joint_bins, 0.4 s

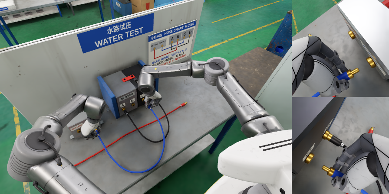R joints 89 41 -87 75 -95 92 -37, 667 -126 77, 5 31 -95, 0 -95 -31, 12, tips 16 35 134, 26 63 135, 7 64 135, -11 47 60. L joints 102 49 -116 79 -79 73 -44, 669 217 77, 5 -31 -95, 0 -95 31, 12, tips 16 -36 134, 25 -63 136, 6 -64 134, -11 -46 60. Torso joints 694. Base. Camera 126 238 876, 57 -36 -74, -54 -84 -1

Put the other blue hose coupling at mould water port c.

128 125 128 119 128 128 123 0 128 128 128 128 128 128 128 128 128 128 128 128 126 125 129 121 129 129 124 0 128 128 128 128 128 128 128 128 128 128 128 128 128 128 128 128
